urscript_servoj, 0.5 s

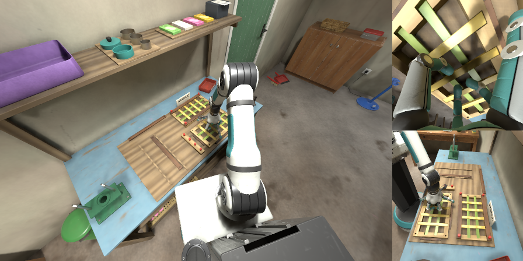R joints 13 47 100 -1 33 49, 585 -120 50, 0 -1 -100, 48 -88 0, 34, tips 0 -26 133, 113 -36 129, 15 20 133, -15 20 133, -111 -36 131. Torso joints 785. Base. Camera 13 166 881, 56 -16 -82, -27 -96 0
servoj([0.2220, 0.8279, 1.7441, -0.0147, 0.5707, 0.8573])
rq_move(199)
set_thumb([0.000, -0.026, 0.133])
set_index([0.113, -0.036, 0.129])
set_middle([0.015, 0.020, 0.133])
set_ring([-0.015, 0.020, 0.133])
set_little([-0.111, -0.036, 0.131])
set_torso([0.785])
set_base([0.000, 0.000, 0.0000])

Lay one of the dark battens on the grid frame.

servoj([0.0382, 0.8036, 1.6994, 0.0182, 0.6268, 0.6748])
rq_move(194)
set_thumb([0.000, -0.027, 0.133])
set_middle([0.016, 0.022, 0.133])
set_ring([-0.016, 0.022, 0.133])
set_little([-0.113, -0.037, 0.129])
